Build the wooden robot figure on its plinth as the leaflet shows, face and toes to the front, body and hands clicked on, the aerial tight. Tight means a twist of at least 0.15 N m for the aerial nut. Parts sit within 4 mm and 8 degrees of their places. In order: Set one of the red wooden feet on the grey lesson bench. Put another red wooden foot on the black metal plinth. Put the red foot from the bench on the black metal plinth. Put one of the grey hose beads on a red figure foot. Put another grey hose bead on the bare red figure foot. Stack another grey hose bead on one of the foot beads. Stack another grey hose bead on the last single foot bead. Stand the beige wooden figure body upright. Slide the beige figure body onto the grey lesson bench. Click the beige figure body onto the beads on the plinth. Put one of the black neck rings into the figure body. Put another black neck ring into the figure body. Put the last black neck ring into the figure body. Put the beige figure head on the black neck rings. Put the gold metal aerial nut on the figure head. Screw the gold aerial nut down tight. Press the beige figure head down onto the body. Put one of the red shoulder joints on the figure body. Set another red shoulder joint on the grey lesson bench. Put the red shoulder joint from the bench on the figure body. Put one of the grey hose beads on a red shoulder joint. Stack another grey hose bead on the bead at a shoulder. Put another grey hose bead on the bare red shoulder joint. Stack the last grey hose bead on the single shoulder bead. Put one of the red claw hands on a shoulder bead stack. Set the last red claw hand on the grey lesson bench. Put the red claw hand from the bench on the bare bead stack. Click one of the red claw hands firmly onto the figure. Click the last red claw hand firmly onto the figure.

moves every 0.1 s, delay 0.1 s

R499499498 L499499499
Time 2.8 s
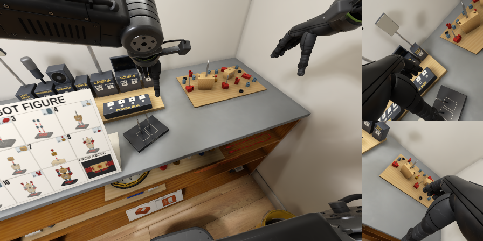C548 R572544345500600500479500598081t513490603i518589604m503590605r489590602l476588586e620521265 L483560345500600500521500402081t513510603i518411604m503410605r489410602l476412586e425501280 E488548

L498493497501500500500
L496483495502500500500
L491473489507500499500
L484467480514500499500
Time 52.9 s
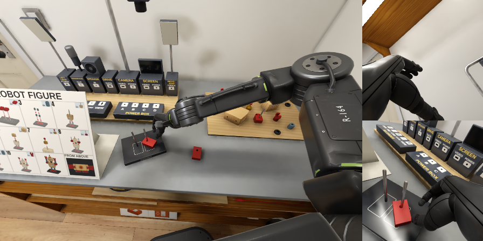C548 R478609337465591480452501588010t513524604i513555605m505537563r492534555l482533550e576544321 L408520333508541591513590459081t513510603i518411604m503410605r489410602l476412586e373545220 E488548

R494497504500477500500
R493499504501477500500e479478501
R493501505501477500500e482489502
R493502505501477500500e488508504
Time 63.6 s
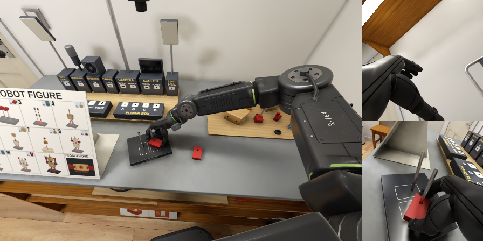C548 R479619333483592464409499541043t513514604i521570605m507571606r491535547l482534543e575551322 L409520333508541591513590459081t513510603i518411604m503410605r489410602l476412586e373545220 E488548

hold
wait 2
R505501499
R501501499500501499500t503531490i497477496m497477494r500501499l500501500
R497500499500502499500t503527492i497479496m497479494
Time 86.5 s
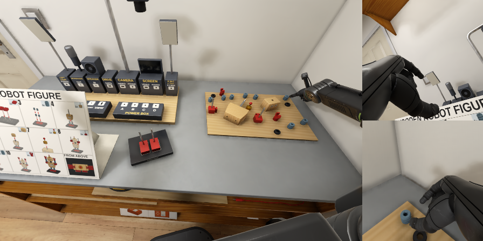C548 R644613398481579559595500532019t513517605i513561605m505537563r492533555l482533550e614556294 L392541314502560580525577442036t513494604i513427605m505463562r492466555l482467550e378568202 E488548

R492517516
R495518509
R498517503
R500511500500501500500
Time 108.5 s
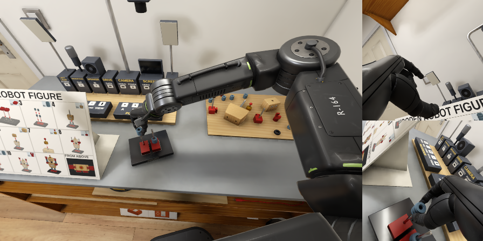C548 R467598330486598485425500567007t512526605i513554605m506537557r492534551l483533547e564537323 L392542314502560580526577442036t513494604i513427605m505463562r492466555l482467550e379569201 E488548

R502532499e494516503
R502537499e494522503
R501537499e494523503
R501529499e496520502
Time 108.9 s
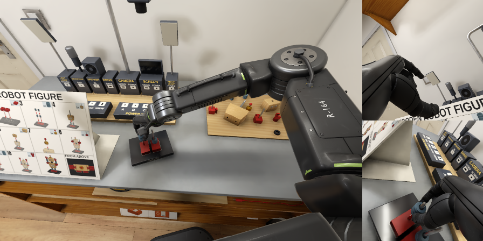C548 R467607330486598485425500567007t512526605i513554605m506537557r492534551l483533547e563542324 L392542314502560580526577442036t513494604i513427605m505463562r492466555l482467550e379569201 E488548

R501517499e498513502
R502509499501500500500
hold
hold
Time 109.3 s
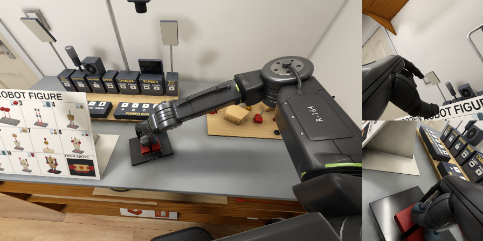C548 R467616330486598485425500566007t512526605i513554605m506537557r492534551l483533547e562548325 L392542314502560580525577442036t513494604i513427605m505463562r492466555l482467550e379569201 E488548

hold
hold
Rt501503499i500496499
Rt500501500i500501500
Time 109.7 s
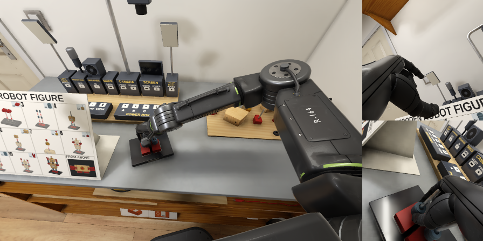C548 R467617330486598485425499566007t513526605i513554605m506537557r492534551l483533547e562549325 L392543314502560580526577442036t513494604i513427605m505463562r492466555l482467550e379569201 E488548

Rt500499500
Rt500499500i500502500
Rt500498500i500502500
Rt500497500i500503500
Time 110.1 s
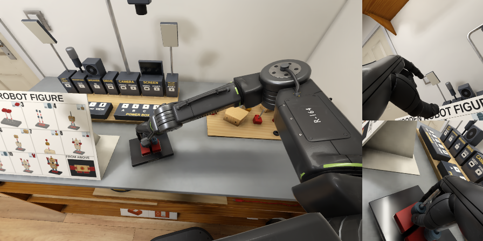C548 R467617330486598485425499567009t513524605i513556606m506537557r492534551l483533547e562549325 L392543314502560580526577442036t513494604i513427605m505463562r492466555l482467550e379569201 E488548

Rt500493500i500505500m500500502r500500502l500500501
Rm500499503r500499502
Rt500496500i500502500m500500504r500499502l500500502
Rr500500502
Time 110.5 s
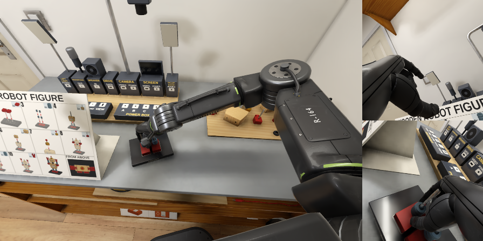C548 R467617330486598485425499567017t513519605i513561606m506536559r492534552l482533547e562549325 L392543314502560580526577442036t513494604i513427605m505463562r492466555l482467550e379569201 E488548

R501495499r500500502
R501487499m500500501l500500501
R501474499l500500501
R501461499r500500501l500500501
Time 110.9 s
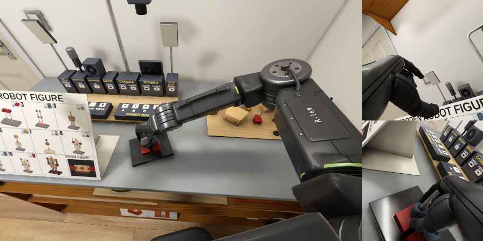C548 R467616330486598485425499566019t512517605i513561606m506536562r492534555l482533549e562548325 L392543314502560580526577442036t513494604i513427605m505463562r492466555l482467550e379569201 E488548

R504452503500501500500e507469496
R510447509499503500500e513465493
R521454521499506501500e522471491
R534470535498511502500e532485490
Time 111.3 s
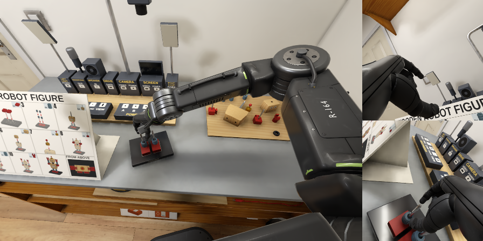C548 R468602331486598486426499567019t512517605i513561606m506536562r492534555l482533550e565539324 L392544314502560580526577442036t513494604i513427605m505463562r492466555l482467550e379570200 E488548

R544487545498514502500e537497490
R549498550498516502500e537504490
R550501550498517502500e534507490
R551502550498517502500e532507489
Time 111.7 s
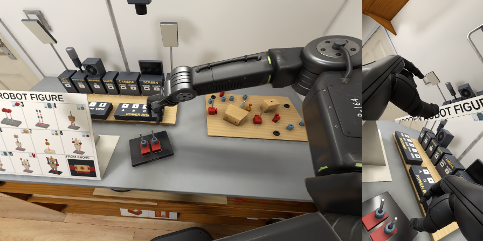C548 R480595344482597486436500577019t512517605i513561606m506536562r492534555l482533550e576536320 L392543314502560580525577442036t513494604i513427605m505463562r492466555l482467550e379569201 E488548

R552502549499517502500e529507489
R554503548499517502500e528506488
R555502546499517502500
R556502545499517503500
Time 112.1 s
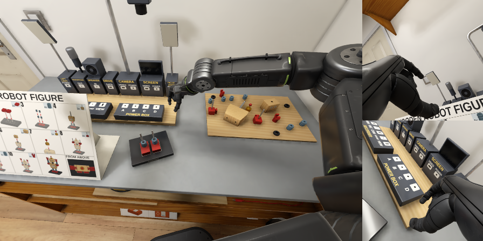C548 R496595361477596487452500588019t512517605i513561606m506536562r492534555l482533550e586538316 L392543314502560580526577442036t513494604i513427605m505463562r492466555l482467550e379569201 E488548

R557502543499517503500
R559502542500518503500
R560502540500518502500e518506489
R561502538500518502500e516506490
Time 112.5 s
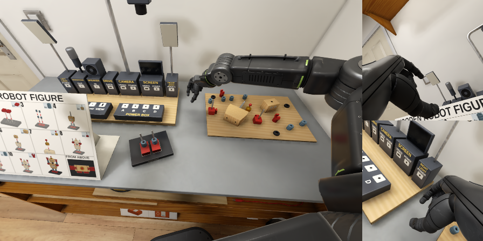C548 R514596376471595491470500595019t512517605i513561606m506536562r492534555l482533550e594541312 L392543314502560580526577442036t513494604i513427605m505463562r492466555l482467550e379569200 E488548

R562502535500517502500e514503490
R563502532500517503500
R565502529500517503500
R567502526500517503500
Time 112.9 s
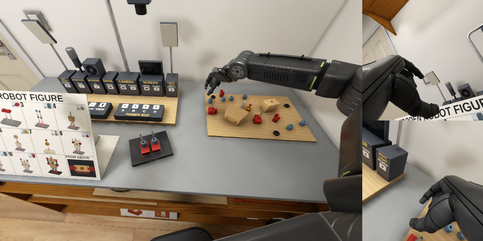C548 R534597388467594497489500599019t512517605i513561606m506536562r492534555l482533550e599543309 L392543314502560580525577442036t513494604i513427605m505463562r492466555l482467550e379569201 E488548

R568502523500517502500
R569502519501517502500e513506490
R569502517501518502500e511503491
R569502516501518503500
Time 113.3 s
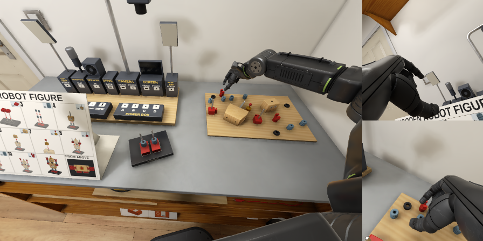C548 R557597397464593503509500600019t512517605i513561606m506536562r492534555l482533550e604545305 L392543314502560580525577442036t513494604i513427605m505463562r492466555l482467550e379569201 E488548

R570503516501518503500
R569507515501517503500
R564516514501517502500
R554530511501517502500
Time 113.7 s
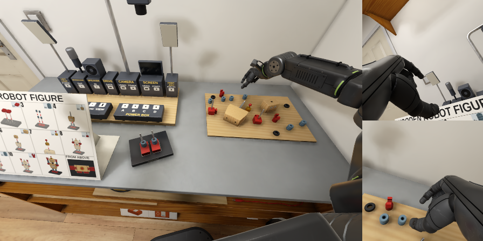C548 R579599402462592511528500596019t512517605i513561606m506536562r492534555l482533550e607548302 L392543314502560580525577442036t513494604i513427605m505463562r492466555l482467550e379570201 E488548

R540538508501514501500
R524539505501509501500
R511530502501505500500e493510506
hold
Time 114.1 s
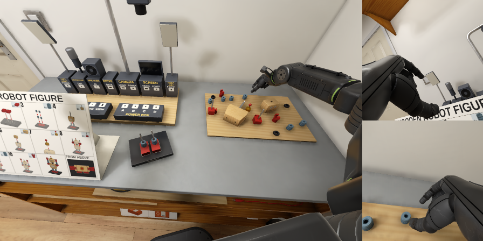C548 R595610406462591518543501590019t512517605i513561606m506536562r492534555l482533550e606553303 L392543314502560580525577442036t513494604i513427605m505463562r492466555l482467550e379569200 E488548

R500506499
hold
hold
hold
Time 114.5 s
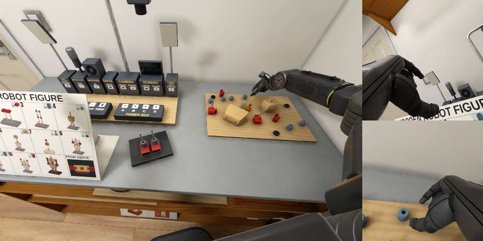C548 R596614406462591519545500589019t512517605i513561606m506536562r492534555l482533550e605554304 L392543314502560580525577442036t513494604i513427605m505463562r492466555l482467550e379569201 E488548

hold
hold
R499499499
hold
hold
R499499498
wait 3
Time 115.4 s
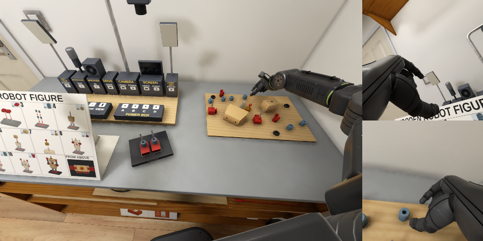C548 R595614406462591519545500589019t512517605i513561606m506536562r492534555l482533550e605554304 L392543314502560580525577442036t513494604i513427605m505463562r492466555l482467550e379569200 E488548

R493505502
R486510505
R484515507
R487517506
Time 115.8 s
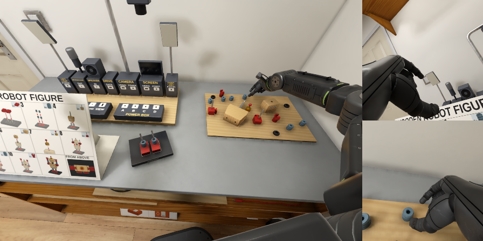C548 R593616407462591519545500589019t512517605i513561606m506536562r492534555l482533550e604554305 L392543314502560580525577442036t513494604i513427605m505463562r492466555l482467550e379569201 E488548

R492518503
R496516500
R499511499
R500505499
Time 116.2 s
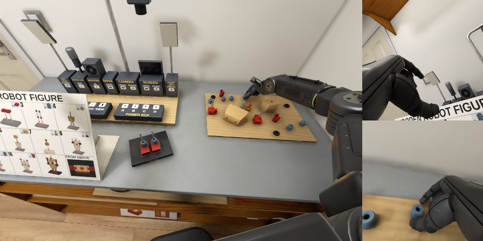C548 R590622408462591519545500589019t512517605i513561606m506536562r492534555l482533550e600557308 L392543314502560580525577442036t513494604i513427605m505463562r492466555l482467550e379569200 E488548

hold
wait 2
Rt500504500i500496500
Rt500506500i500494500
Ri500494500
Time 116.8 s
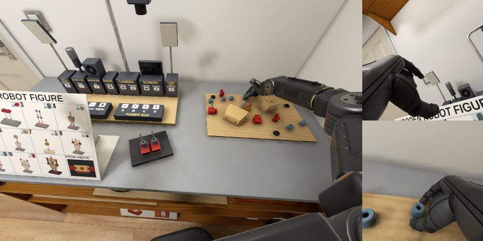C548 R590623408462591519545500589018t513518605i513560606m506536562r492534555l482533550e600558308 L392543314502560580525577442036t513494604i513427605m505463562r492466555l482467550e379569200 E488548

Rt500505500i500494500
Rt500505500i500494500
Rt500505500i501494500
Rt500504498i501495498
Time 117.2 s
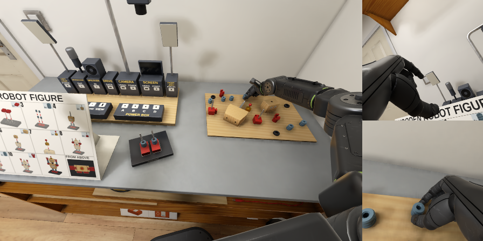C548 R590623408462591519545500589009t513524605i513554606m506536562r492534555l482533550e600558308 L392543314502560580525577442036t513494604i513427605m505463562r492466555l482467550e379569200 E488548

Rt500506498i501494498m500500498r500500498l500500498
R500498499m500500497
R500490499r500500497
R500480498m500500497l501500498
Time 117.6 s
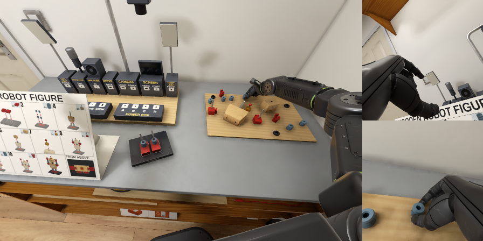C548 R590623408462591519545500589008t512524605i513553606m506536560r492534554l482533548e600558308 L392543314502560580525577442036t513494604i513427605m505463562r492466555l482467550e379569200 E488548

R499464498
R497450497500499500500t501506499m500500498r499501498l500501498
R494439495500497500500e511473490
R490434492500493500500e511472491
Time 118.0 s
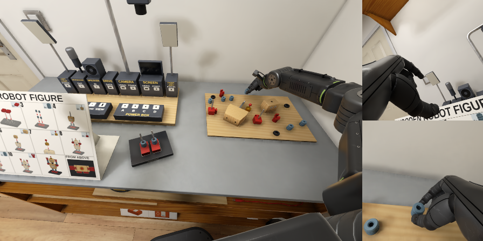C548 R589611408462591519545500589008t513524605i513553606m506537557r492534551l482533546e602554306 L392543314502560580525577442036t513494604i513427605m505463562r492466555l482467550e379569200 E488548

R481435487500488500500
R472442482500485500500
R459457475500483501500
R450473469500482501500
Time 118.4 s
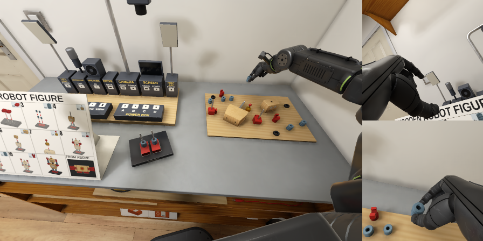C548 R583591404461591515534499594008t513524605i513553606m506537557r491534551l482534546e607546302 L392543314502560580525577442036t513494604i513427605m505463562r492466555l482467550e379570200 E488548

R443488464499481501500
R441496462500481500500e507498492
R440501462499481500500e504496494
R439502461499482500500
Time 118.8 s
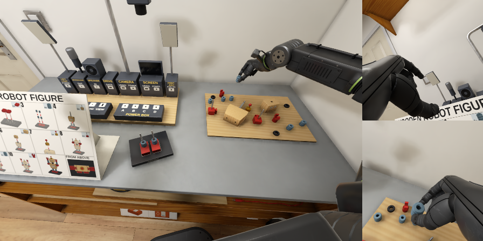C548 R565586393459591506514499599008t513524605i513553606m506537557r491534551l482534546e610544298 L392543314502560580525577442036t513494604i513427605m505463562r492466555l482467550e379569201 E488548

R439502462499482501500
R439502461499482501500
R439503462500481501500
R439503462500481501500e490497511
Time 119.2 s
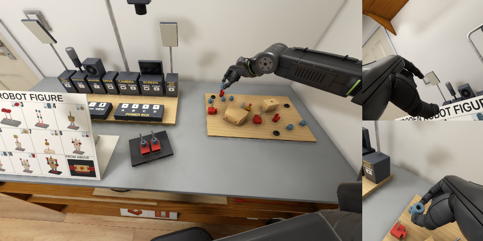C548 R545587381458591498494500600008t513524605i513553606m506537557r491534551l482534546e610543298 L392543314502560580525577442036t513494604i513427605m505463562r492466555l482467550e379569201 E488548

R438503462500481501500e487494513
R438502461499482501500
R438503461499482500500
R439502461499481500500
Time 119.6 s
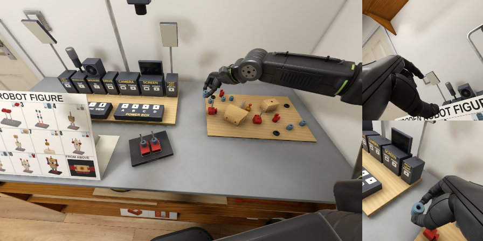C548 R525588369459591489474500596008t513524605i513553606m506537557r491534551l482534546e607541301 L392543314502560580526577442036t513494604i513427605m505463562r492466555l482467550e379569201 E488548

R439503462500481500500
R440502462500482501500e472495522
R439502462500482501500e468494523
R440502461499482501500e465494523
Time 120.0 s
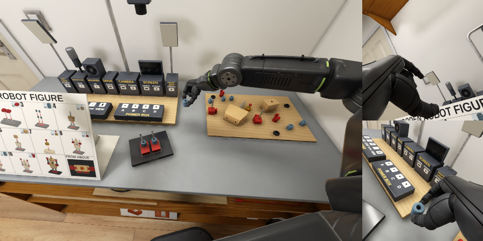C548 R505589356463591481454500589008t513524605i513553606m506537557r491534551l482534546e599540308 L392543314502560580526577442036t513494604i513427605m505463562r492466555l482467550e379569201 E488548

R440502462499482501500e462497523
R440502462500482501500e457499523
R441503463500483500500e456498521
R445505465500484500500e455501519
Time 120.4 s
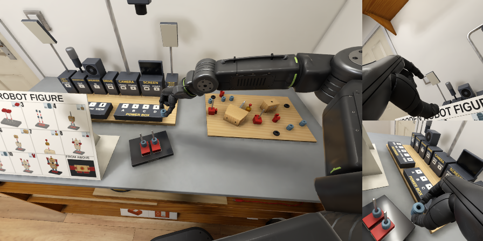C548 R485590344467591473437500578008t513524605i513553606m506537557r491534551l482534546e587538316 L392543314502560580526577442036t513494604i513427605m505463562r492466555l482467550e379569201 E488548

R457509472500487500500e461504515
R470513480500490501500e474506510
R485511489e484507506
hold
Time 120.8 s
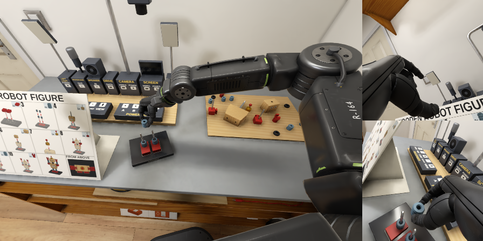C548 R471593335472591469426500568008t513524605i513553606m506537557r491534551l482534546e575539321 L392543314502560580526577442036t513494604i513427605m505463562r492466555l482467550e379569201 E488548

R500502498
hold
hold
hold
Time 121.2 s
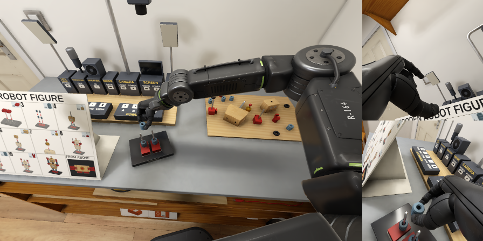C548 R470594335472591469426500567008t513524605i513553606m506537557r491534551l482534546e573540322 L392543314502560580526577442036t513494604i513427605m505463562r492466555l482467550e379569200 E488548

hold
hold
R502499500
hold
R502499500
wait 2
R496500493
R491501487501500500500
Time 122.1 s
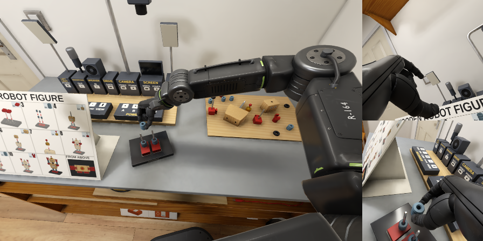C548 R470594335472591469426500567008t513524605i513553606m506537557r491534551l482534546e573540322 L392543314502560580526577442036t513494604i513427605m505463562r492466555l482467550e379569200 E488548

R490504486
R493507490
R498509495
R500509497
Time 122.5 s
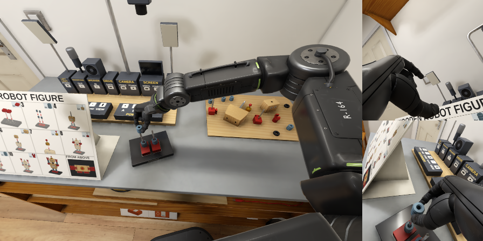C548 R467595332472591469426500567008t513524605i513553606m506537557r491534551l482534546e571540323 L392543314502560580526577442036t513494604i513427605m505463562r492466555l482467550e379569201 E488548

R501509499
R501509499
R501510499
R501511499
